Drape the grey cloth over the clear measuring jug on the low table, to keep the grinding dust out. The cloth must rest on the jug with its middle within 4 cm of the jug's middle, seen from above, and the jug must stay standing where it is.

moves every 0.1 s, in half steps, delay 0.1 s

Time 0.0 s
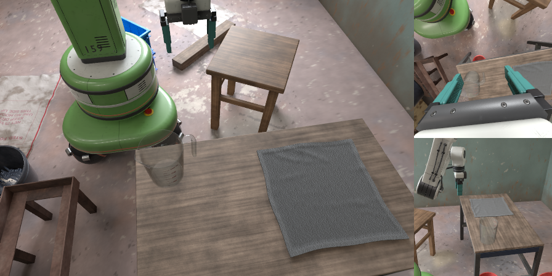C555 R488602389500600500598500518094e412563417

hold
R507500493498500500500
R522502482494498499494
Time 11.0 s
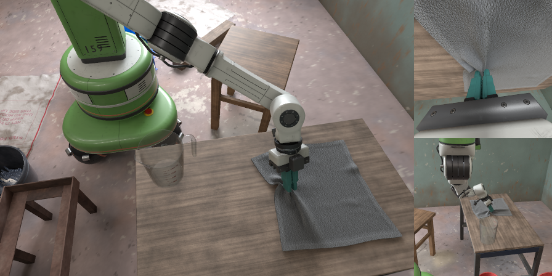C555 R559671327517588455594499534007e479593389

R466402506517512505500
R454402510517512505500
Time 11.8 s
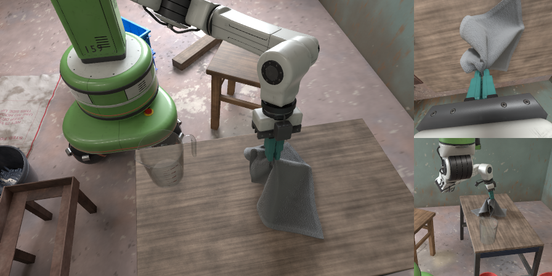C555 R536632331507597476598498518007e480585410

R432408514520512504500
R433412512519514506500
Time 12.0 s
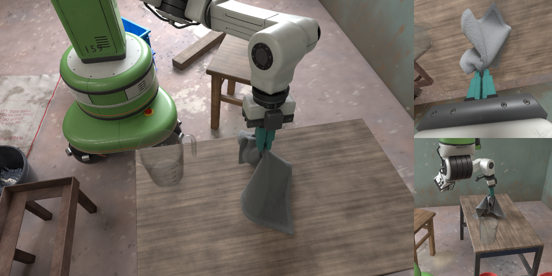C555 R529623333505598483599497514007e482582411

R439420509519514506500
R448430509517514505500
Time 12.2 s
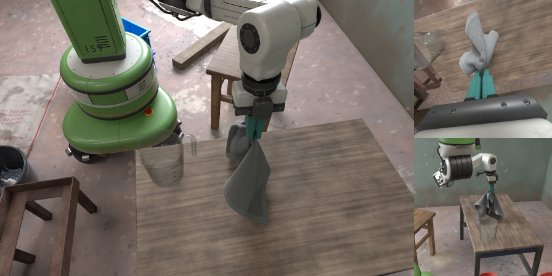C555 R522615334503599489600498509007e484577412

R460446507517512505500
R473464505517512505500
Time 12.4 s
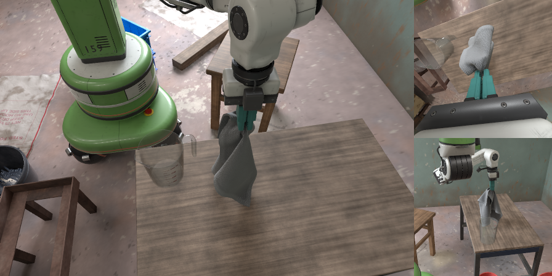C555 R518609335501600495600499505007e486573411

R486480501
hold
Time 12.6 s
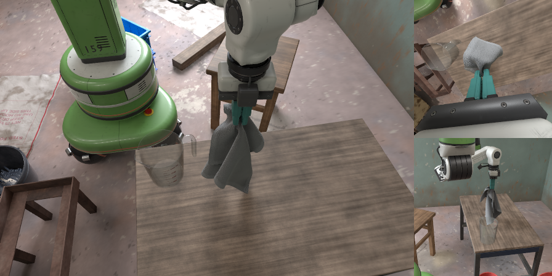C555 R516606335500600500600500502007e488570410

hold
hold
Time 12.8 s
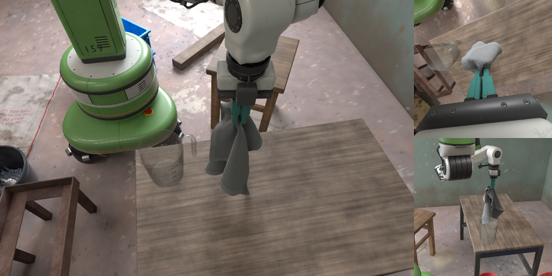C555 R516606335500600500600500502007e488570410

R500500500502502500500
hold
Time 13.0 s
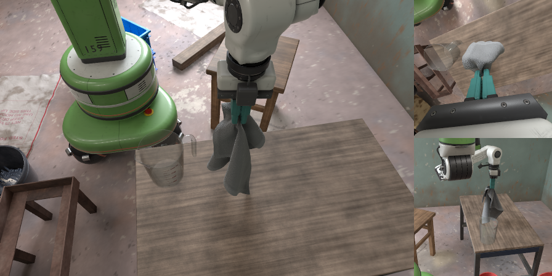C555 R516606335500600500600500501007e488570409

R500500500500500500500
hold
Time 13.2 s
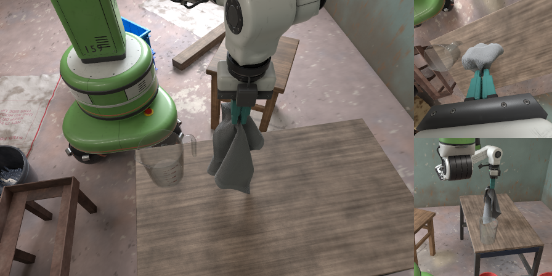C555 R516606335499600501600501501007e488570409

hold
hold
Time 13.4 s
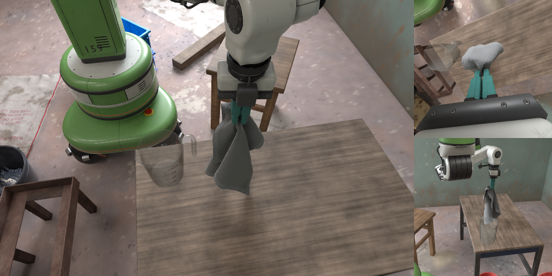C555 R516606335500600501600500502007e488570409

hold
hold
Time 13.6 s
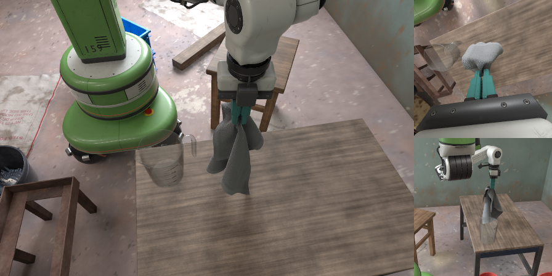C555 R516606335500600500600500502007e488570409

hold
hold
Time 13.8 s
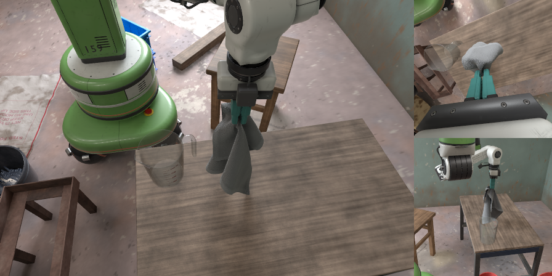C555 R516606335500600500600500502007e488570409

hold
hold
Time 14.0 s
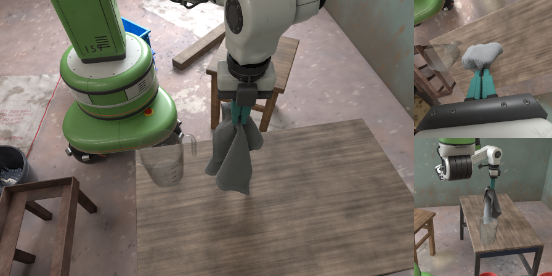C555 R516606335500600500600500502007e488570409

hold
hold
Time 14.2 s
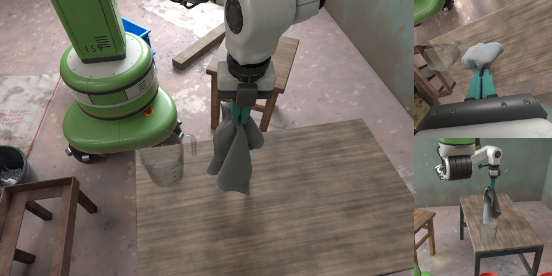C555 R516606335500600500600500502007e488570409

hold
hold
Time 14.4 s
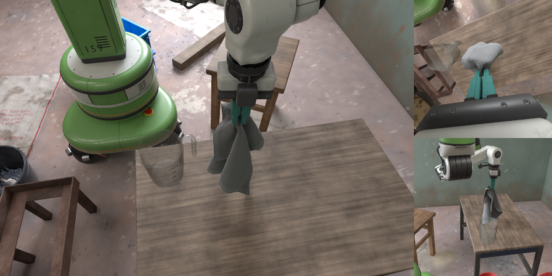C555 R516606335500600500600500502007e488570409

hold
hold
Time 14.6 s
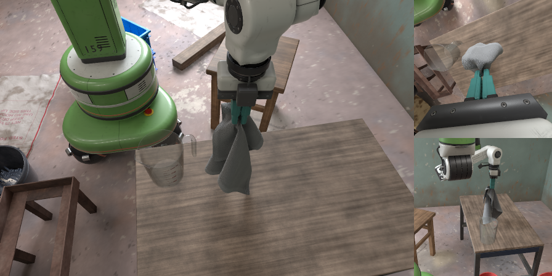C555 R516606335500600500600500502007e488570409

hold
hold
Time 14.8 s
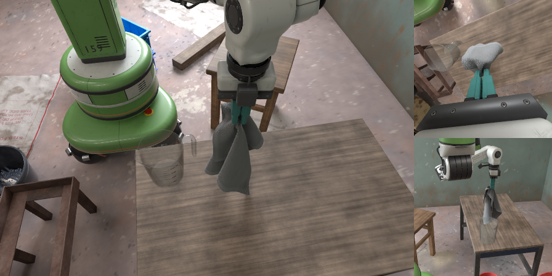C555 R516606335500600500600500502007e488570409

hold
hold
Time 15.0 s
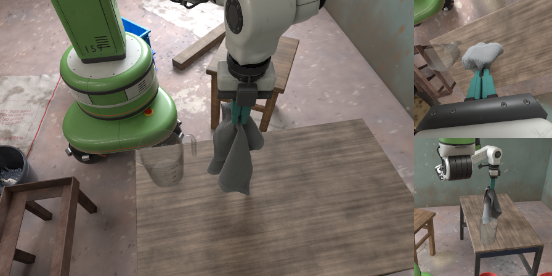C555 R516606335500600500600500502007e488570409

hold
hold
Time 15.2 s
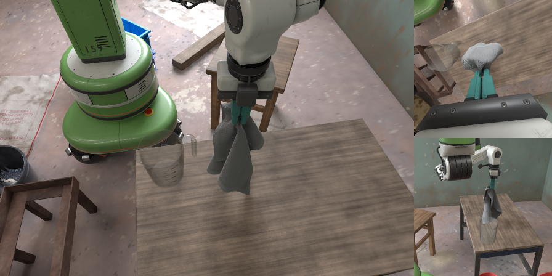C555 R516606335500600500600500502007e488570409

hold
hold
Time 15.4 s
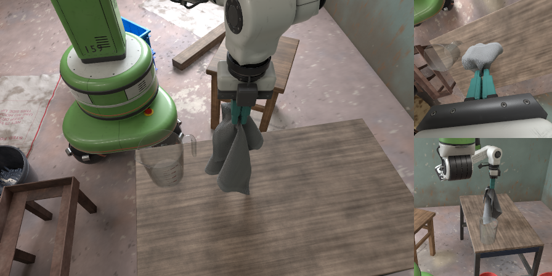C555 R516606335500600500600500502007e488570409

hold
hold
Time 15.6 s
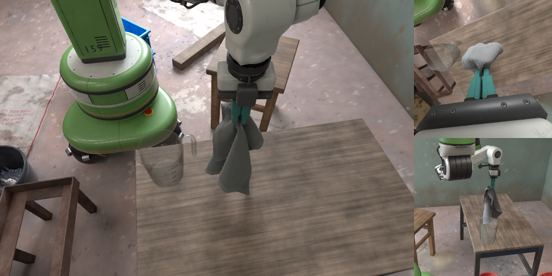C555 R516606335500600500600500502007e488570409

hold
hold
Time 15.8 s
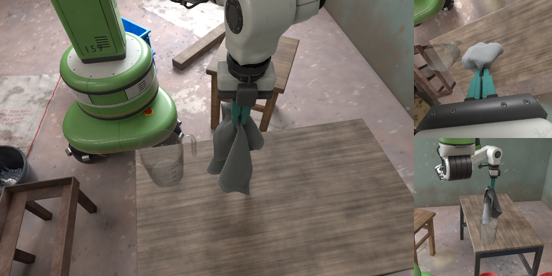C555 R516606335500600500600500502007e488570409

hold
hold
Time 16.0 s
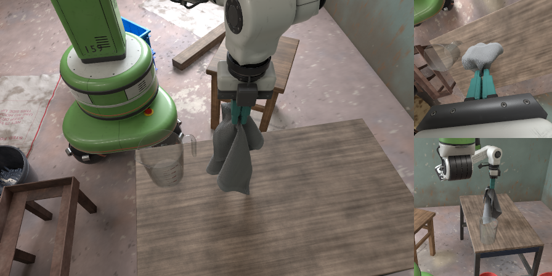C555 R516606335500600500600500502007e488570409

hold
hold
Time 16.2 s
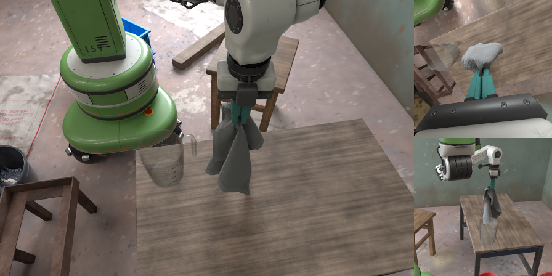C555 R516606335500600500600500502007e488570409

hold
hold
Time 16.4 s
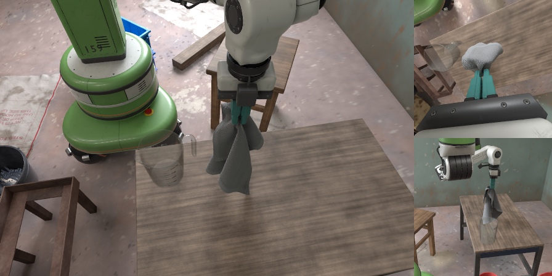C555 R516606335500600500600500502007e488570409

hold
hold
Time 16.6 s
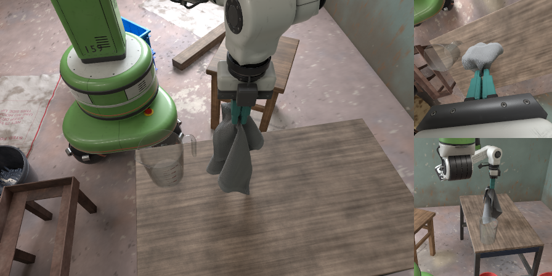C555 R516606335500600500600500502007e488570409

hold
hold
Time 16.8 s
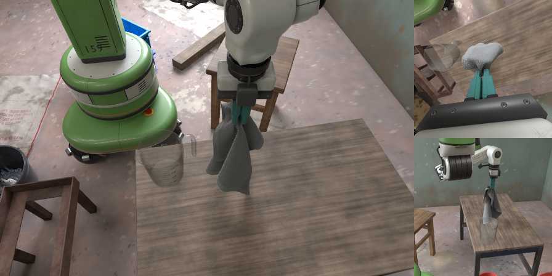C555 R516606335500600500600500502007e488570409

hold
hold
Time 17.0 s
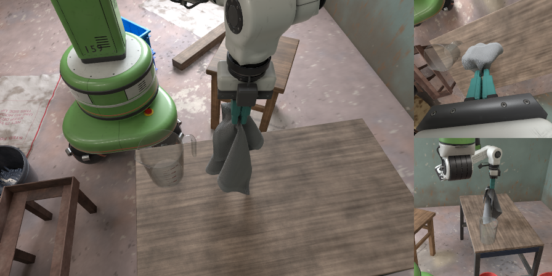C555 R516606335500600500600500502007e488570409

hold
R483494503
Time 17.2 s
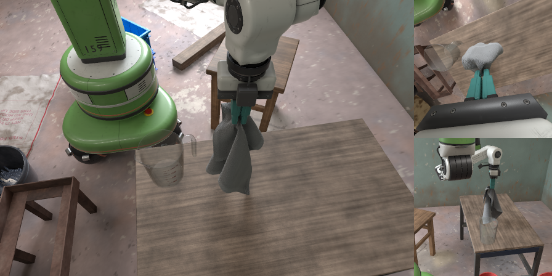C555 R516606335500600500600500502007e488570409

R462492505
R441488512e485522514
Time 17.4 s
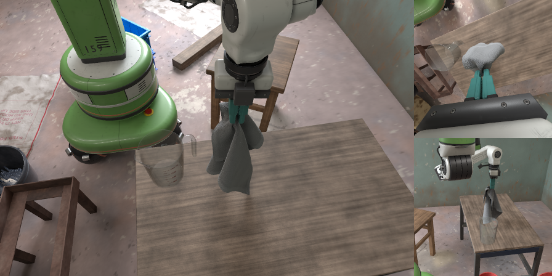C555 R512605336500600500600500502007e487571411

R427488513500498500500e483526515
R418486514
